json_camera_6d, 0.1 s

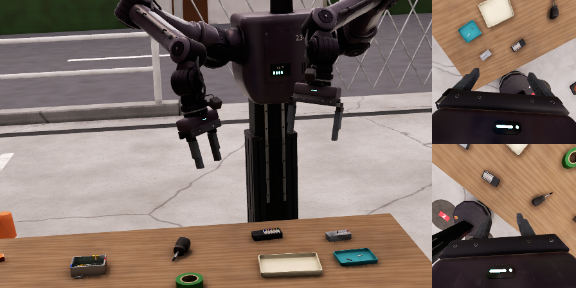R -20 41 1846, 25 95 16, -67 29 -68, 56. L 244 -29 1827, -11 99 10, -88 -15 46, 109. Camera 730, -4 -96 -26
{"right": {"position": [-0.020, 0.041, 1.846], "rotation": [0.701, -0.065, -0.710, -0.667, 0.293, -0.685], "gripper": 0.056}, "left": {"position": [0.244, -0.029, 1.827], "rotation": [-0.465, 0.039, -0.884, -0.878, -0.147, 0.455], "gripper": 0.109}}

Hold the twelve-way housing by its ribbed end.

{"right": {"position": [0.022, 0.058, 1.825], "rotation": [0.840, -0.268, -0.472, -0.382, 0.327, -0.864], "gripper": 0.056}, "left": {"position": [0.209, 0.004, 1.817], "rotation": [-0.698, -0.158, -0.698, -0.661, -0.233, 0.714], "gripper": 0.070}}
